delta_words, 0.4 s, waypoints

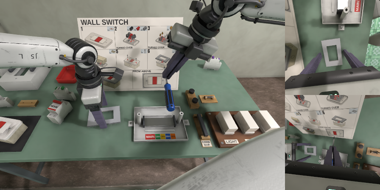R 88 309 377, -34 92 17, 94 34 1, 4. L -150 436 295, 0 100 0, 16 0 -99, 95. Base. Head -25 48. Camera 457, 0 74 67, 100 0 0

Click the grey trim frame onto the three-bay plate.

R up 1 tipaway 0 close 4 L down 8 tipaway 0 close 26 B500500500 E500500
